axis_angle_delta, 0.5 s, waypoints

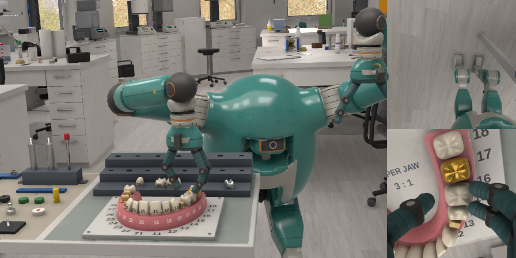R 593 -265 85, 0 1 -100, 40 92 1, 34, tips 0 -26 146, 12 25 147, -12 25 147. L 499 200 208, 0 0 -100, 0 -100 0, 126, tips 0 75 145, 12 -74 147, -12 -74 147. Base. Camera 1867 -270 510, -97 2 -22, 3 100 -4

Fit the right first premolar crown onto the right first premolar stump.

right position: -9.4 -6.1 0.3; rotation: -0.11 0.11 -0.99 36.9; gripper: 3.3; thumb: 0.0 0.0 0.0; index: 0.0 0.0 0.0; middle: 0.0 0.0 0.0
left position: 0.0 0.0 0.0
base: 0.0 0.0 0.0
